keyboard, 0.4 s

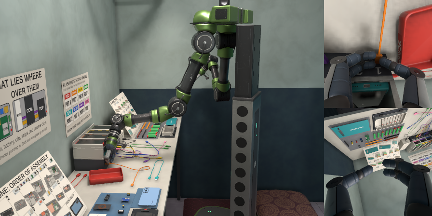R 215 388 2542, -72 68 -16, -3 -27 -96, 19, tips 0 -19 130, 12 17 131, -12 18 130. L -314 697 1691, -21 97 -8, -11 -10 -99, 6, tips 0 11 129, 12 -12 131, -12 -12 131. Base. Camera 735, -1 23 97, 100 3 0

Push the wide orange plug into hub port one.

R> x1 L> d4 x6
